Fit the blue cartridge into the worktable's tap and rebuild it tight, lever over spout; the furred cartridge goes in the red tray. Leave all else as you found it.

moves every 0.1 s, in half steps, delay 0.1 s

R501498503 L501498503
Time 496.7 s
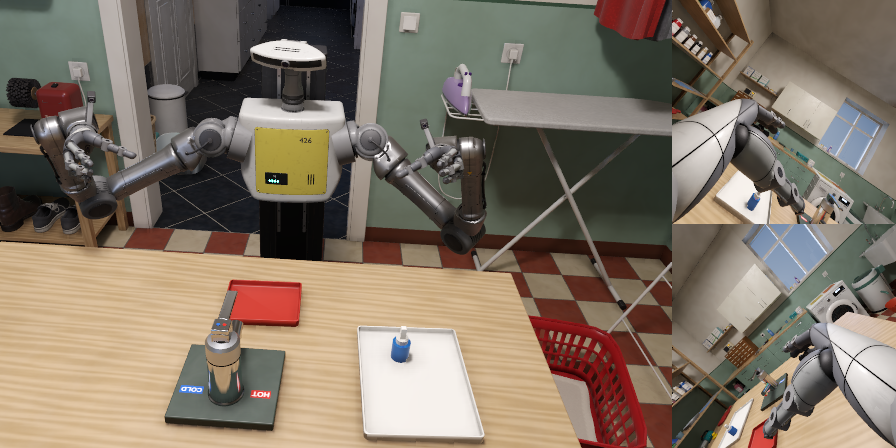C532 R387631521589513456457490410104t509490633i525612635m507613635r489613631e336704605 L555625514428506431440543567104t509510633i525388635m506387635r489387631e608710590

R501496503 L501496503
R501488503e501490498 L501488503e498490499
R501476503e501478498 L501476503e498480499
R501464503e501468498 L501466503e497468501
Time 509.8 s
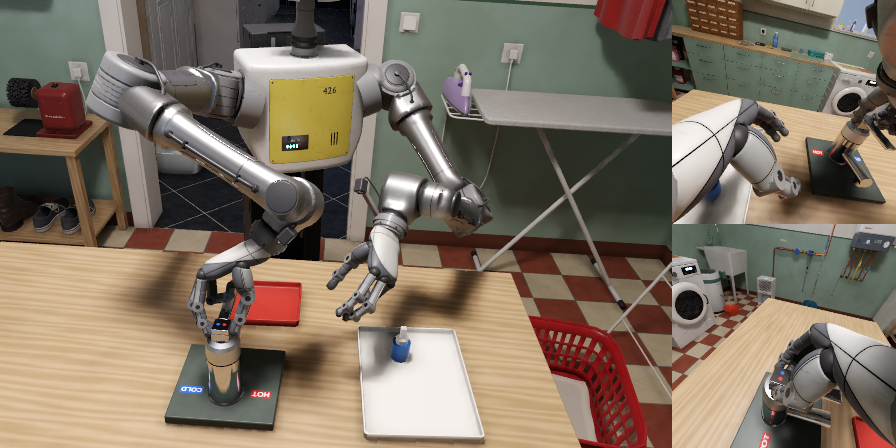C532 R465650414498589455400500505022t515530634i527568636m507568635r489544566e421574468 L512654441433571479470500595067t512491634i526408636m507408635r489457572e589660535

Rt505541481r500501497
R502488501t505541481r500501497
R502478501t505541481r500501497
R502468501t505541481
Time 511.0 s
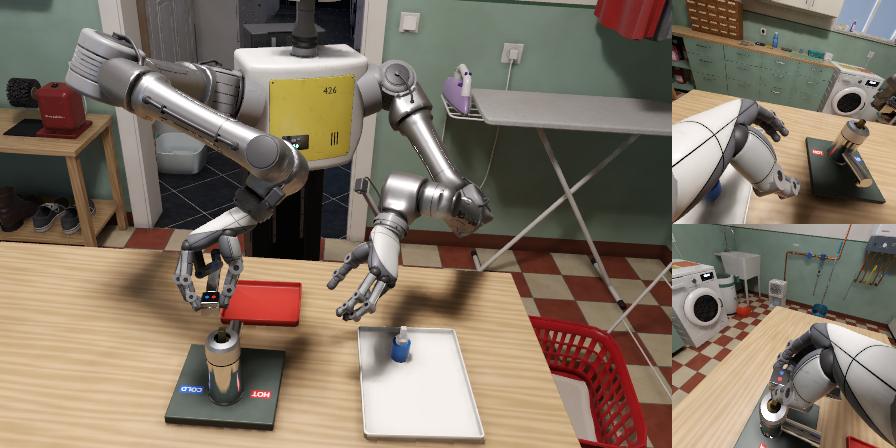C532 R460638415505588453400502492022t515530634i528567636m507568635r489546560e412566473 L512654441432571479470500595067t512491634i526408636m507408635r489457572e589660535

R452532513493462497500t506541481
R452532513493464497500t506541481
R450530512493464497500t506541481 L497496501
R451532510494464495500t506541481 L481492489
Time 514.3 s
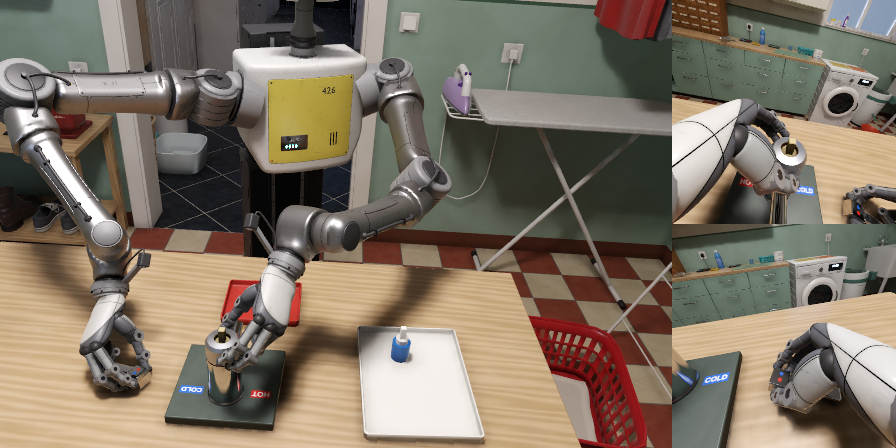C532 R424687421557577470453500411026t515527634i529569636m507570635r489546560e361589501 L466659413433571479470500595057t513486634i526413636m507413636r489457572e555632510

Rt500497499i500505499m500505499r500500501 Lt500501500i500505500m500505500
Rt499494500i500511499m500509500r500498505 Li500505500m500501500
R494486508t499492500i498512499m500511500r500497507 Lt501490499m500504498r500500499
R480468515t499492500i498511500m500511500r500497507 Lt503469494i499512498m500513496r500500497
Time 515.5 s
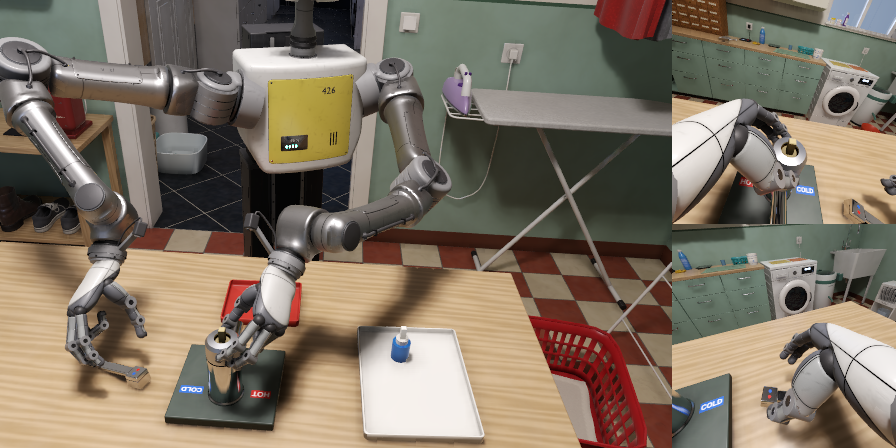C532 R418671424548580463436503423072t511507634i526595635m507595635r489543571e357582510 L466659413433571480470499595048t513483634i526420636m506420635r489456564e555632510

R513458500511538505500 L502460505t506449481
R512462497511538505500 L501446503t505449481r500499498
R512462497511536505500 L503430504t505449481
R512462497509536504500 L507422508t505449481r500498499e503468495
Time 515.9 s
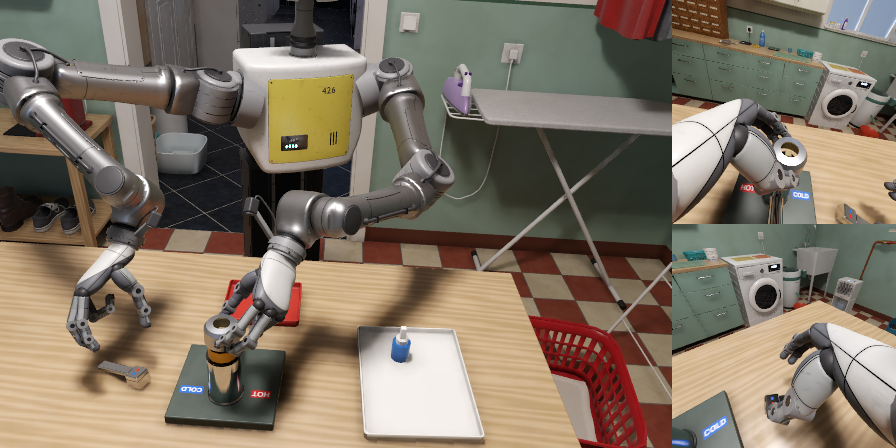C532 R420664423535584458418506444072t511507634i526595635m507595635r489543571e361581504 L466650413433571479470500595048t513483634i526420636m506419635r489455561e556627509

R514460498509538504500 L524442524500498500500t505449480e524484500
R517462497508538506500 L549482545500492500500t505449480e562496509
R520464496510538507500 L569520561500486500500t505449480e587502517
R521468497511538505500e555492449 L577542567500484500500t505449481e591522527
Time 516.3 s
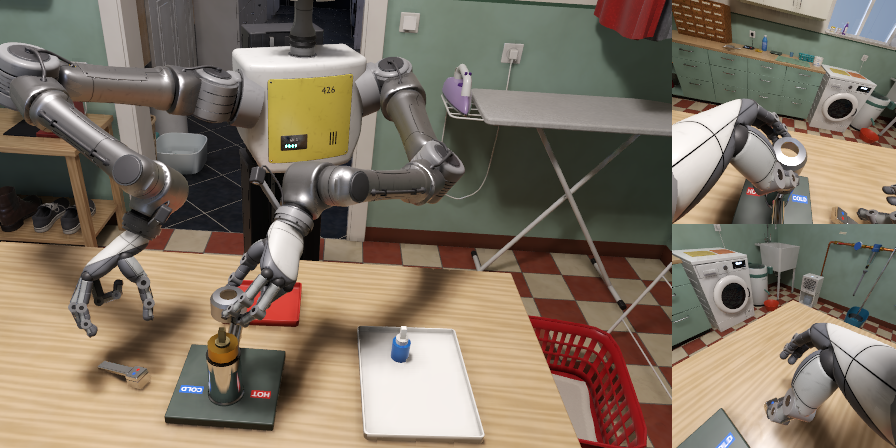C532 R421656422521588457406506467072t511507634i526595635m507595635r489543571e368580496 L471640418433571477468500595047t513483634i526420636m506419635r489453560e563623509

R520470494509538504500 L576550569500486500500t505449481
R520470494508536506500 L574552568502486501500t505449481
R522474495510536507500 L574554568503486499500t505449481
R524476496511538505500 L575554571503486499500t505449480
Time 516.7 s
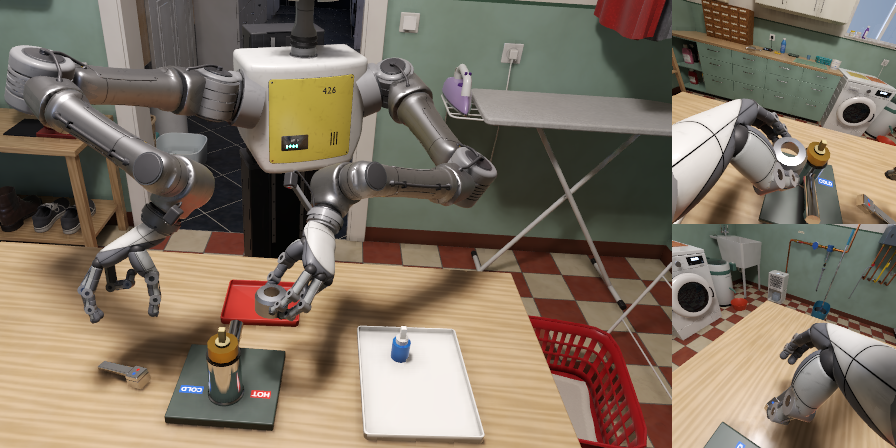C532 R425650421507591459400505494072t511507634i526595635m507595635r489543571e379578487 L486649431436570469457501590047t513483634i526420636m506419635r489453560e581629516

R527478495509538504500 L571558566501488498500t505449480e561550549
R527480495508536502500e563500461 L563566558500488500500t505449481
R529482496507536499500e563494465 L549572545502490501500t505449481
R529484494506536496500e560490471 L532576531t505449481
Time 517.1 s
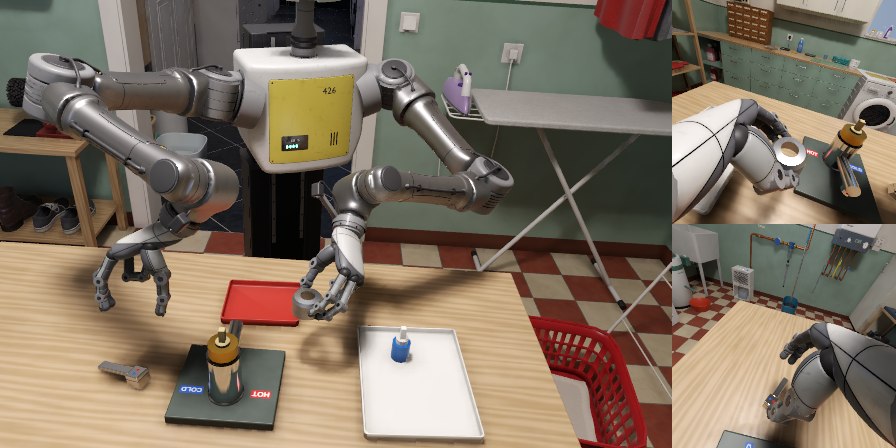C532 R429646420494594466402501521072t511507634i526595635m507595635r489543571e390578478 L501661443439570463449501586047t513483634i526420636m506419635r489453560e594639526

R529486494507536494500e558490474 L516580518t505449481
R529490494506536492500e555492477 L507582508501500498500t505449481
R531490495506538492500e557494478 L503572504t505449481
R533492496506538492500e556496480 L501556503t505449481
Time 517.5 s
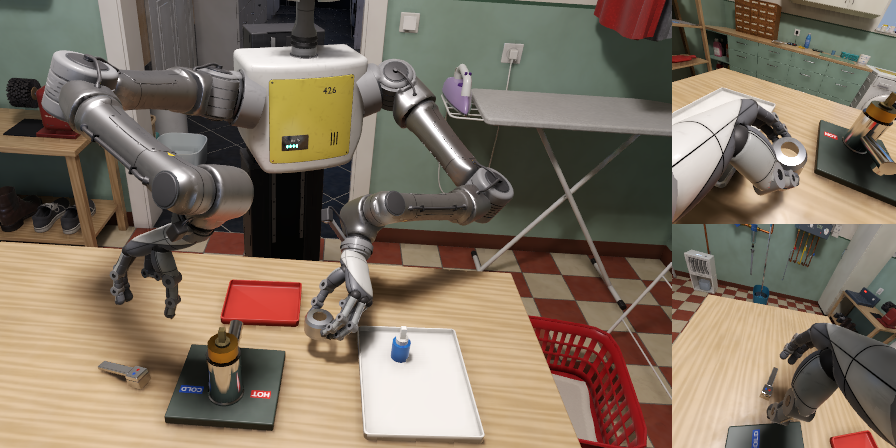C532 R435644419490596473411503546072t511507634i526595635m507595635r489543571e401576474 L505677447440571463447500585047t513483634i526420636m506419635r489453560e597648532

R536492495506536492500e558498481 L500538504t505449481
R537496493506536492500e558504481 L500524504t505449481
R537498493506536492500e557508483 L500514504t505449481m500524492
R537498493506536492500e553510485 Lt505449481
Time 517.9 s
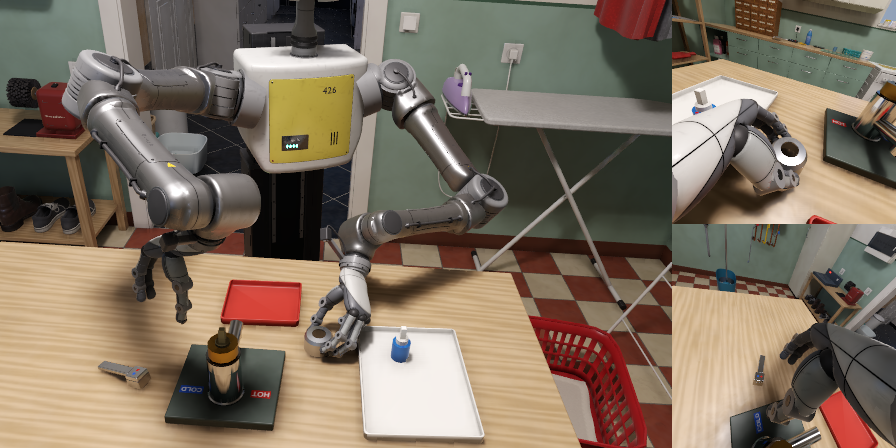C532 R442643417489598481427505568072t511507634i526595635m507595635r489543571e412575470 L505687447440571463447500585047t513483634i526420636m506419635r489453560e596653535

R536496495506536492500e552514484 Lt505449481
R537496496506536492500e549520485 Lt504449481
R537498496506536492500 Lt505449481
R537498493504536491500 Lt505449481
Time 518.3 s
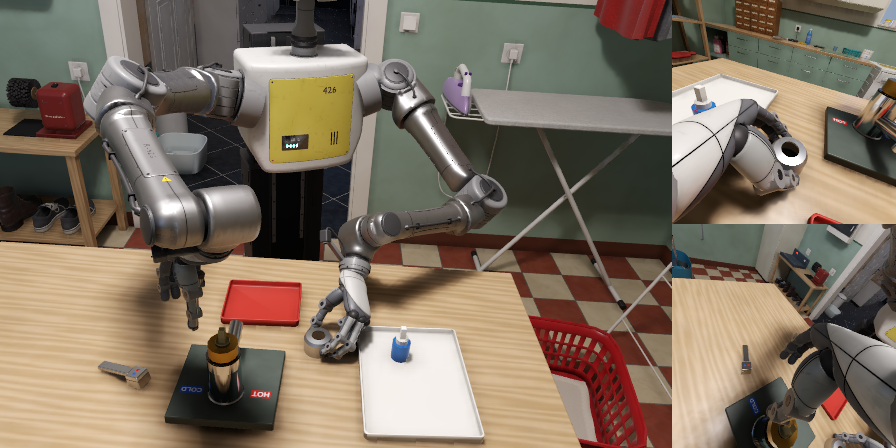C532 R450643416491599489448505585072t511507634i526595635m507595635r489543571e422577467 L505687447440571463447500585048t513483634i527420636m508419635r489453560e596653535

R536500495504536491500e542530486 Lt505449481
R536500495507536490500e548522492 Lt505449481
R537498496506536492500e553518492 Lt505449481
R536496495506536492500e547522493 Lt505449481
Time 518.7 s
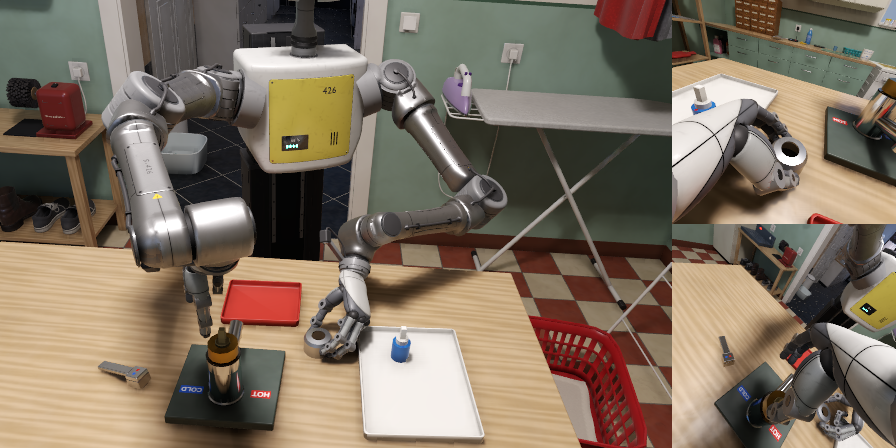C532 R458643414495600495472503596072t511507634i526595635m507595635r489543571e430581465 L505687447440571463447500585048t513483634i527420636m508419635r489453560e596653535

R530498497503530493500e538520494 Lt505449481
R522498499503524493500e529518494 Lt505449481
R517498501502516496500e523514498 Lt505449481i496527492
Lt505449481
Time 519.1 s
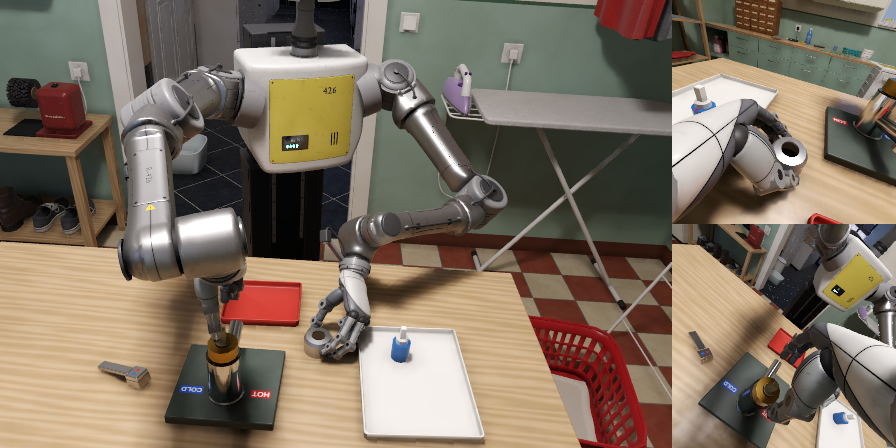C532 R464643413499600500494500600072t511507634i526595635m507595635r489543571e436583464 L505687447440571463447500585048t513483634i527420636m508419635r489453560e596653535

Lt505449481
Lt505449481
Lt505449481
Lt505449481
Lt505449481
R501496507 Lt505449481
R500496509 Lt505449481
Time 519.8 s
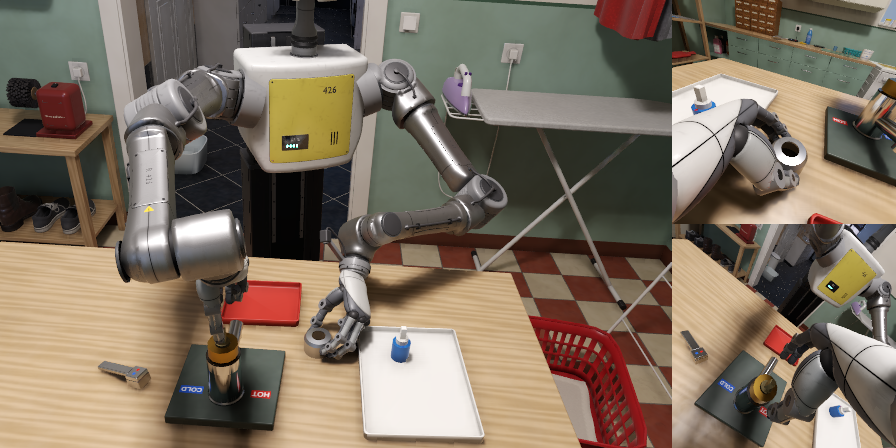C532 R465643413500600500497500600072t511507634i526595635m507595635r489543571e437583464 L505687447440571463447500585048t513483634i526420636m508419635r489453560e596653535

Lt505449481
Lt505449481
Lt505449481
R502500505t500502500i500498500m500498500 Lt503460488i497520495m499519494
R502514505500494500500t501506500i500494500m500495500 Lt501486498i499507499m500507499
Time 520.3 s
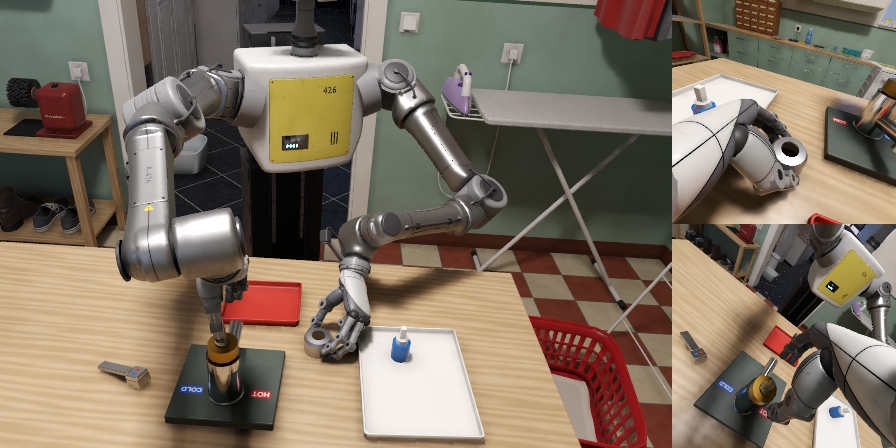C532 R465643413500600500497500600072t511507634i526595635m507595635r489543571e437582464 L505687447440571463447500585048t513483634i526420636m508419635r489453560e596653535

R500530504500490500500e510536493 L499496502t500501500i500499500m500500501
R500538504500486500500t501505500i500495500m500495500 Lm500499500
R500538504500486500500t501504500i500495500m500495500 Li500499500
R502536505500486500500t501504500i500495500m500495500e513536495 Lt500499500m500499499
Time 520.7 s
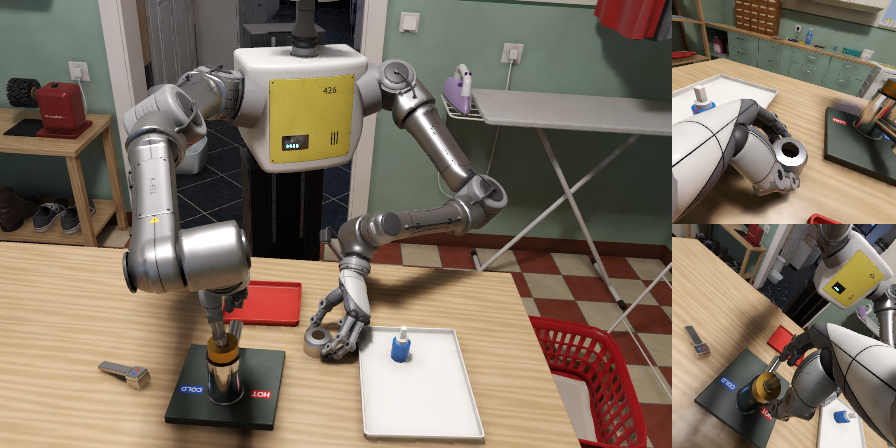C532 R465648413500600500491500600061t512513634i526589635m507590635r489543571e437586464 L505687447440571463447500585052t513486634i527418636m508418636r489453560e595653535

R501536507500488500500t501504500i500495500m500495500e509538495 L505494504t500501500i500497500m500497500
R499536506500488500500t501504500i500495500m500495500 L515482511t499505499i500494499m500494499r500501503
R500532504500488500500i500495500m500495500 L527466517i499491500m499491500r500503506
R502518505t501504500i500495500m500495500 L532452517t499506500i499491500m499490500r500503507
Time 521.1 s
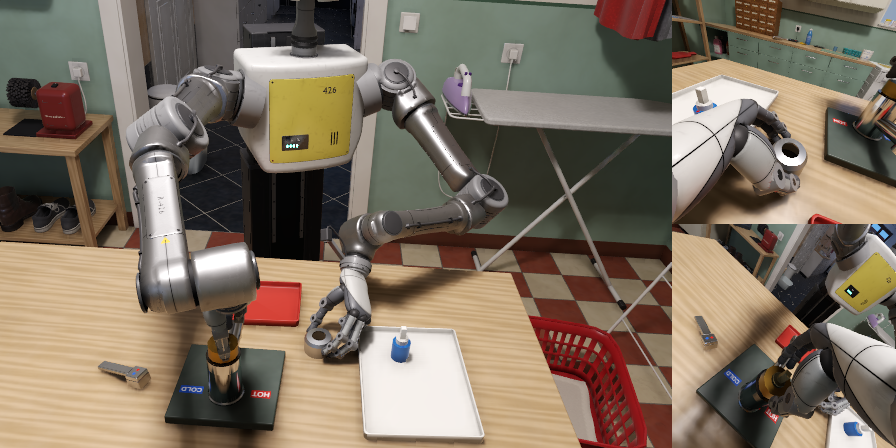C532 R465657413500600501482499598049t513518634i526582635m507584635r489543571e438591463 L506686448440571463447500585057t512487634i527415636m508414635r489453561e597653535

Ri500501500m499500500 L530444512500504500500t499506500i499490500m499490500r500502507
Rt500499500i500499500m499500500 L522430495500514500500t499507500i500490500m500490500
Rt501518497i499491498m500492498r500500498 L512418479500522500500t499506500m500492500r500500503
Rt503536490i498481496m500482495r500500497 L506410468500528500500i500497500m500497500
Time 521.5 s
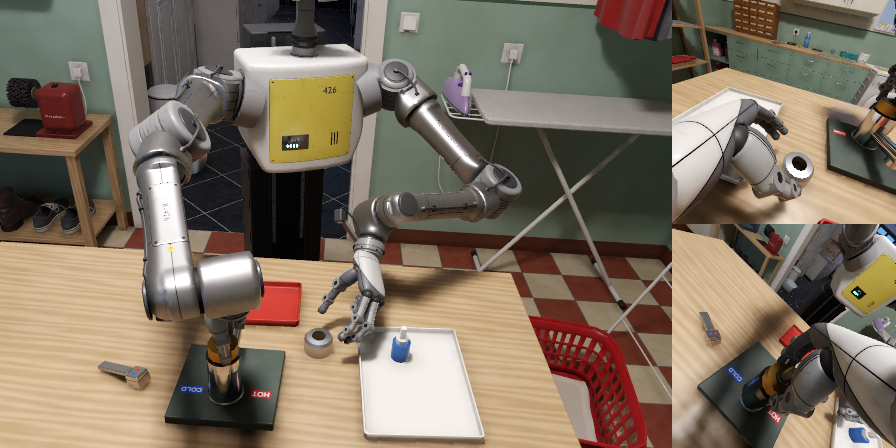C532 R465659413500600500479500598046t513519634i526581635m506582635r489543571e438592463 L512675449439571465450500587078t511495634i526402636m507401635r489457570e604645536

Rt505548481i497475493m499477491r500500497 L501410465500528500500
Rt505547481i497475493r500500497 L501424470499522502500m500501500
R500498504500498500500t506548480i497473492m500476491r500500497 L501444478499516502500
R500498504500490500500t505547480r500500497 L501470489
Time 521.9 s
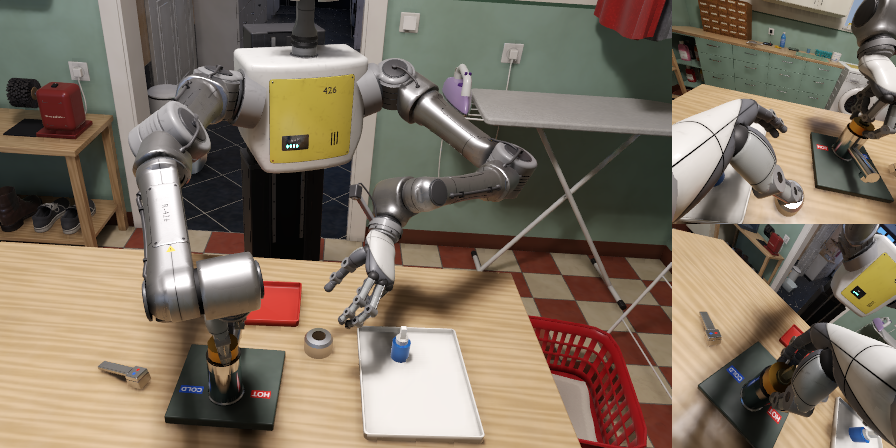C532 R465659413500600500479500598041t514522634i526579635m506579635r489543568e438592463 L512658443434571476466500594085t510499634i526399636m507398635r489457571e607629531

R499498506500480500500t505547480m500476491r500501497 L501488498
R499498506500470500500t505547480r500501497
R500498504500458500500t505548480r500501497
R500498504498442499500t505548480r500501497
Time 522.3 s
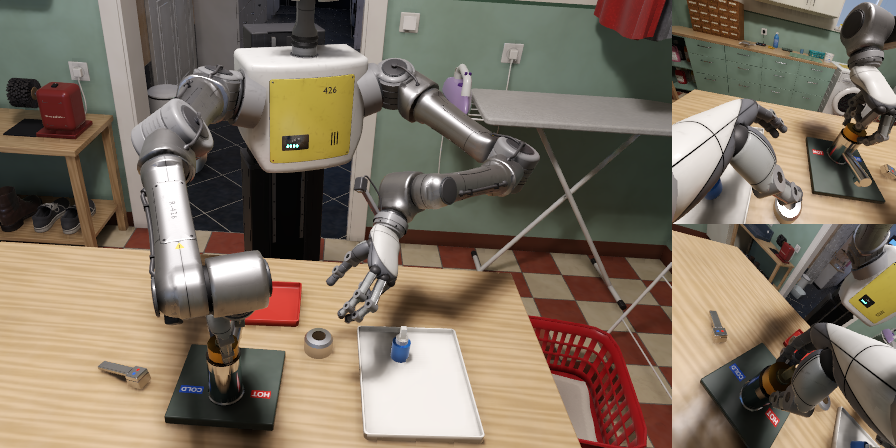C532 R465659413500600500467500594040t514522634i527579635m507579635r489544564e440591463 L512654441433571479470500595085t510499634i526399636m507398635r489457571e607626531

R500498504497426501500t505548480
R500498504499406502500t505548480r500501498
R500498504501392503500t506548480r500502499
R500498504500386500500t506548480
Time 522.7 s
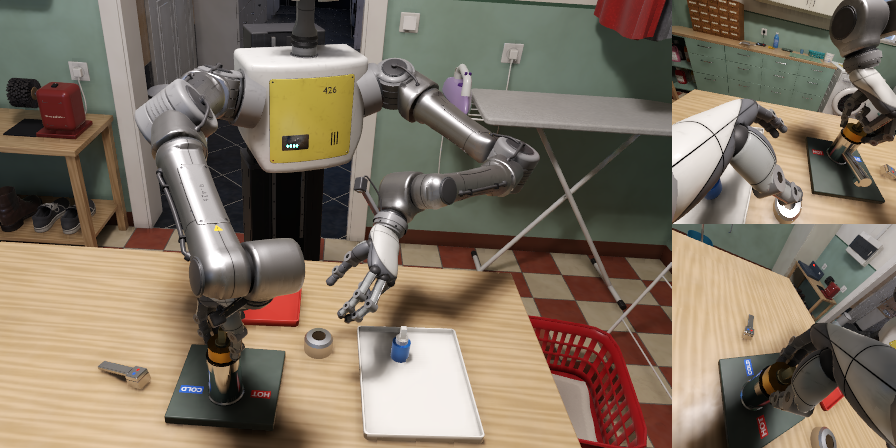C532 R465659413500600500424500565040t514522634i527579635m507579635r489545561e442582465 L512654441433571479470500595085t510499634i526399636m507398635r489457571e607626531

R500498504500386500500t506548480e462452515
R500498504500386500500t506548480
R500498504500386500500t506548480
R500498504500384500500t506548480
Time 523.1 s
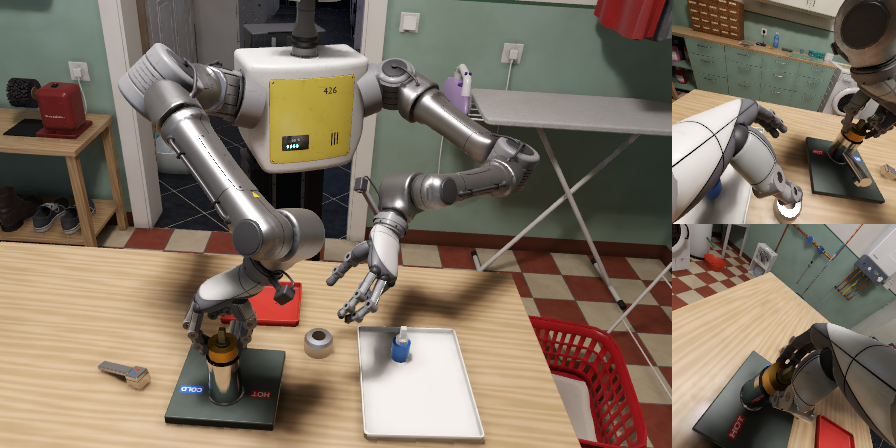C532 R465659414500600500401500489040t514522634i527579635m507579635r489547560e434569468 L512654441433571479470500595085t510499634i526399636m507398635r489457571e607626531

R500498504500384500500t506548480
R500498504501384498500t506548480
R500498504501386498500t506548480
R500500504499386497500t506547480
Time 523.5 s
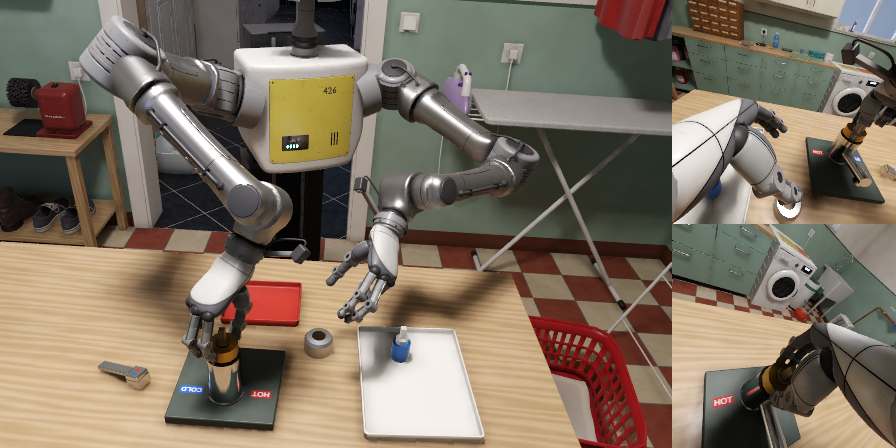C532 R465659414500600501442500419040t514523634i527579635m507579635r489547560e417562474 L512654441433571479470500595085t510499634i526399636m507398635r489457571e607626531

R502500505499388497500t506547480e402518529
R501500507501400498500t506547480
R501500507501414498500t505547480
R502500505502426496500t505547480
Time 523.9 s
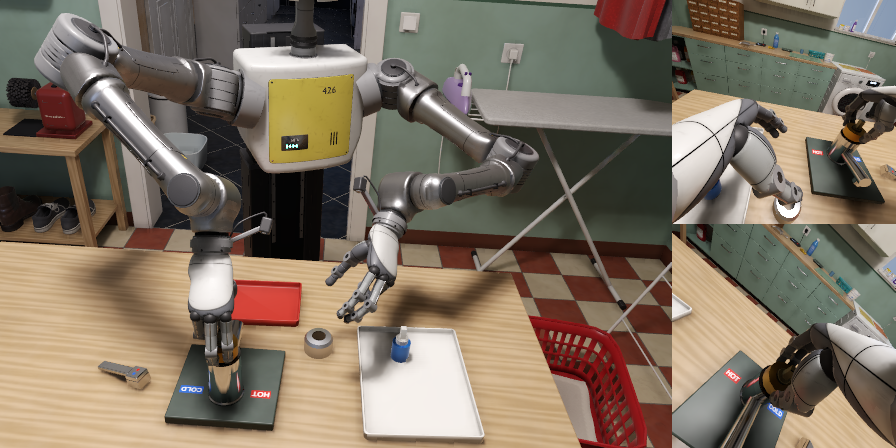C532 R465659414499600500516500401040t514523634i527579635m506579635r489547560e398564480 L512654441433571479470500595085t510499634i526399636m507398635r489457571e607626531

R502498505502454496500t505547480
Rt505547480
Rt505547480
R502500505501502498500t505547480
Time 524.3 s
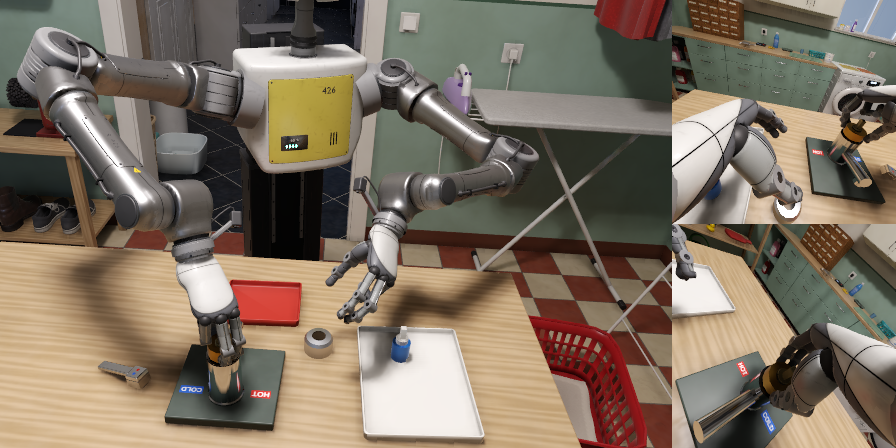C532 R465659413499600500550500413040t514523634i527579635m506579635r489547560e390570482 L512654441433571479470500595085t510499634i526399636m507398635r489457571e607626531

Rt505547480
Rt505547480
Rt505547480
Rt505547480
Rt505547480 L500498504
Rt505547480 L500500504
Rt505547480
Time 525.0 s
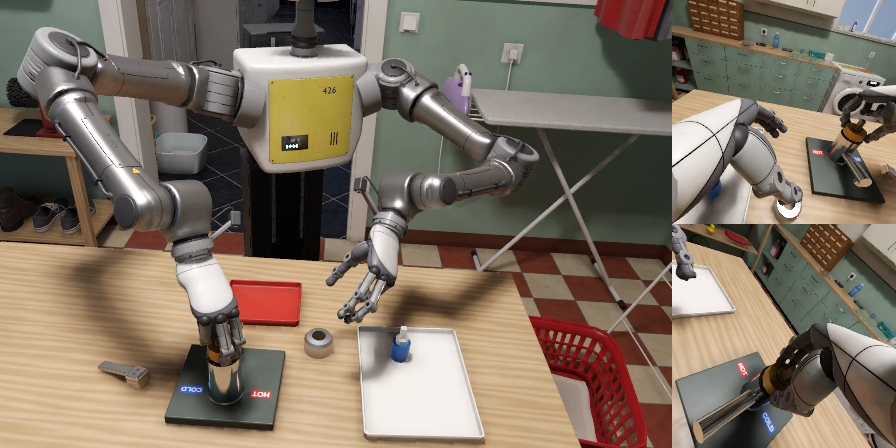C532 R465659413500600499550499413040t514523634i527579635m506579635r489547560e389570482 L512654441433571479470500595085t510499634i526399636m507398635r489457571e607626531

Rt505547480
Rt505547480
Rt505547480
Rt505547480 Li500499500m500501500
Rt505547480 Lt499502500i497496500m499515497
Rt505547480 Lt499506500i494493500m498542480
Rt505547480 Lt498509500i492491499m499548460
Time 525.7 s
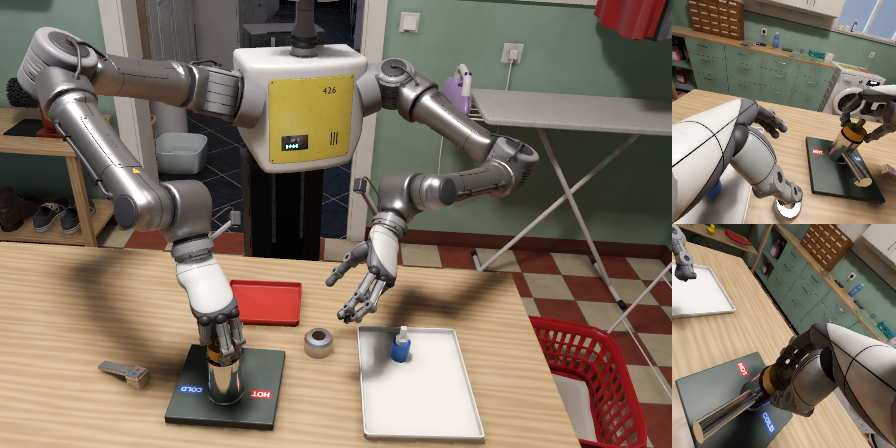C532 R465659413500600499550499413040t514523634i527579635m506579635r489547560e389570482 L512655441433571479470500595084t510500634i525397636m506403635r489457571e607627531

Rt505547480 Lt499508499m501533454
Rt505547480 Lm501514470
Rt505547480i496472491 Li499499500
Rt505547480 Lt500501500m501501493
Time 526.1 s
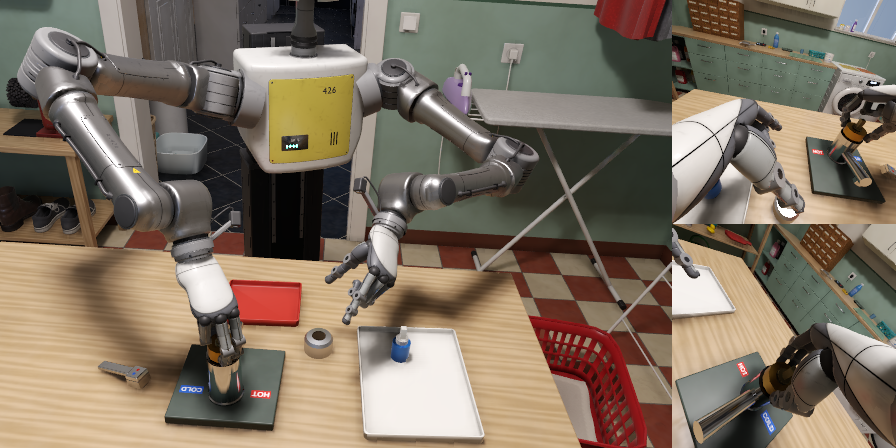C532 R465659413500600499550499413040t514523634i527579635m506579635r489547560e389570482 L512654441433571479470500595073t509509633i517388635m506452587r489457571e607627531

Rt505547480
R501498503500500500500t505547480
Rt505547480 Li499498499
Rt505547480
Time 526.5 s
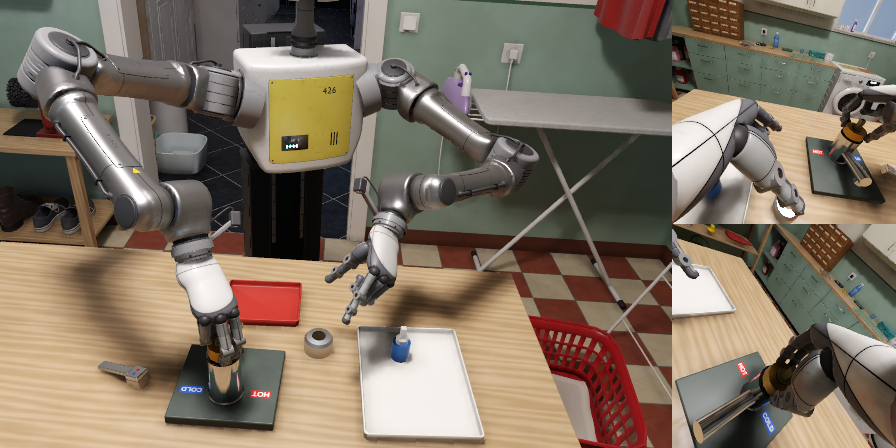C532 R465659413500600499550499414040t514523634i527579635m506579635r489547560e389570482 L512654441433571479470500595073t509510633i517390635m507453580r489457571e607627531

Rt505547480
R501498503500500500500t505547480 Li500497499
Rt505547480
Rt505547480
Rt505547480
Rt503535489i496480495m500483494 Lt500497501i500501501
R502498505500502500500t501511498i499494499m500495499 L503498504500502500500t501494501i500505501
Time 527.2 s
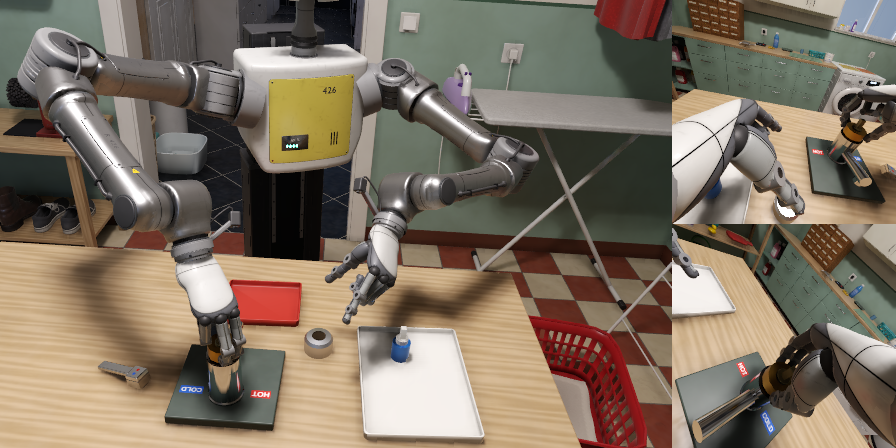C532 R465659413500600499551499414040t514523634i527579635m506579635r489547560e389570482 L512654441433571479470500595073t509510633i516390635m507453580r489457571e607627531

R501500507503504499500t500499500i501500500m499500500 Lt501491501i500508501
R501500507503504499500i501501500m500501500 Lt502490500i500510500
R501500507500506500500 Lt502491500i500510500
R500498504500510500500t500499500i499500500 Lt502491499i500509499
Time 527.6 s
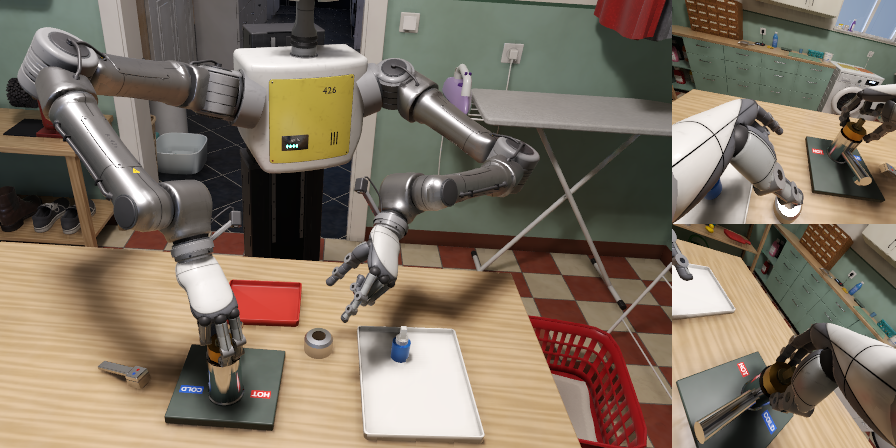C532 R465659414500600500549500413044t514521634i528581635m506581635r489547560e389570482 L512655441433571479471500596059t510500634i516399636m507453580r489457571e607626531

R502498505500518500500t500497500i499502500m500502500 Lt502491500i500509500
R502498505502538501500t499493500i499506500m500506500r500498504 Lt502490500i500510500
R502498505501560503500i498508500m500508500r500499505 Lt502490500i500510500
R501496503499586502500t499497500m500506499r500499506 Lt502490500i500511500
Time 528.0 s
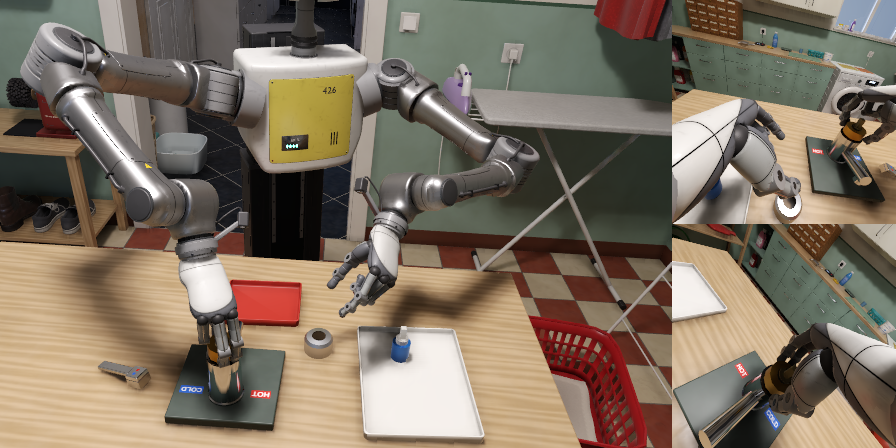C532 R465659414501600501536500407051t513518634i527584636m506585636r489547561e392567481 L512654441433571479471500596041t512489634i516411636m507453580r489457571e607626531

R502496501499606502500i499501500m500501500r500499506e599474467 Lt502491500i500505500
R503496499498616504500i500498500m500497500 L501498503t501493500i500505500
R504496500498618504500i500497500m500496500r500498504 Lt499499500i500507499
R504498502498618504500 Lt501483496i503524494m500500498r500500498
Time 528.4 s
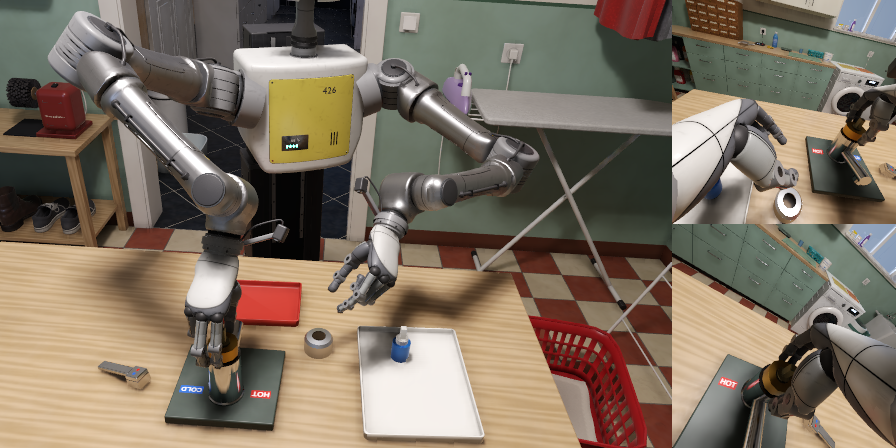C532 R465659414501600501467501405058t513515634i526589636m506589635r489545569e409562476 L512654442433571479471500596025t514477634i516421636m507453580r489457571e607626531

R501498503501616503500e605528465 Lt500501500i500501500m500500501r500500501
R501496503501616503500i500499500 Lt500499500i500497501m500500501r500500501
R503496504501616503500 Lt499506502i498488503
R503500504502616501500
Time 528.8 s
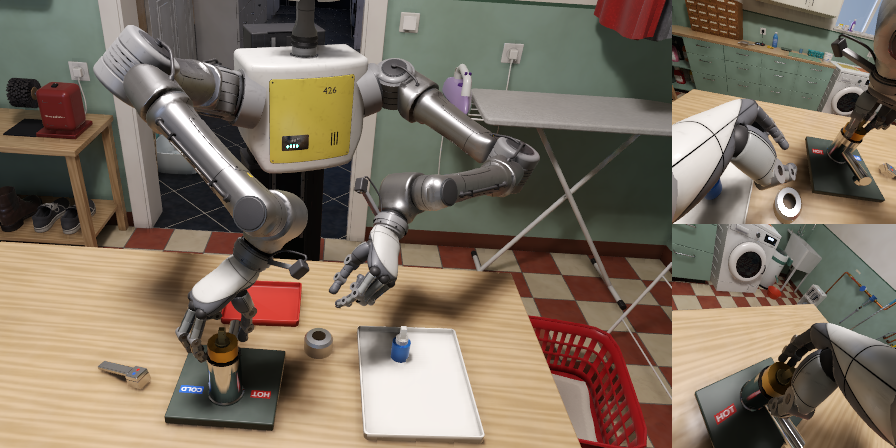C532 R465659414501600500408500461056t513515634i526587636m506586635r489543571e428566470 L512654441433571479471500596017t515473633i517429635m507453580r489457571e607626531

R501500503500616500500
R501500503500616500500
R501498503500616500500
R499498502501616498500
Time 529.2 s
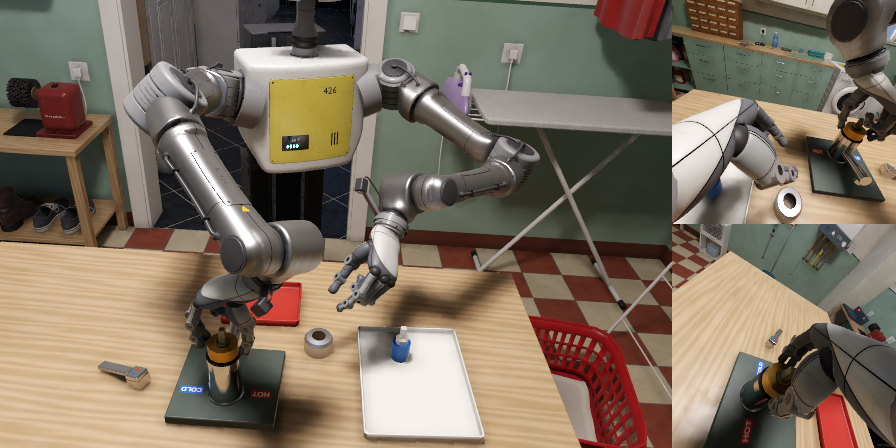C532 R465659414500600500409500541056t513515634i526586636m506586635r489543571e438579465 L512654441433571479470500596021t514475634i516424636m507453580r489457571e607626531

R499498502501616498500
R498500504501616498500
R498500504500606500500
R497498505501566498500
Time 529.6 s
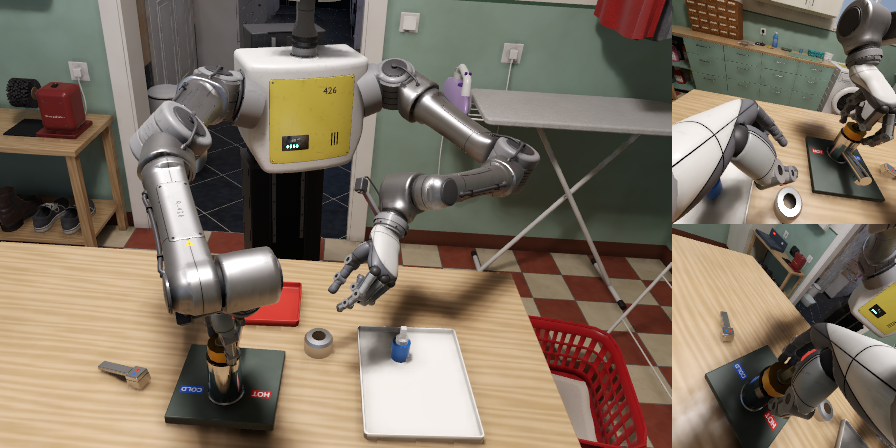C532 R465659413500600500469500595056t513515634i526586636m506586635r489543571e438593463 L512654441433571479470500596021t514475634i516424636m507453580r489457571e607626531

R499496506501526498500
hold
hold
R501498503t500502500i500498500m500498500
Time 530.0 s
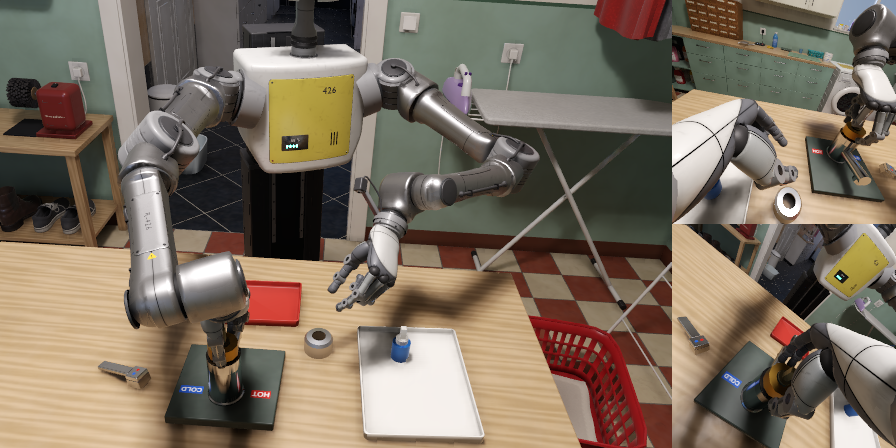C532 R465659413499600501498499600056t513515634i526586636m506586635r489543571e434596462 L512654442433571479471500596021t514475634i516424636m507453580r489457571e607626531

R498498504498498499500t501505500i500495500m500495500
R500498504498496499500i500495500
R500496504500490500500t501504500i500495500m500495500
R502498505500466500500t501504500i500496500m500496500
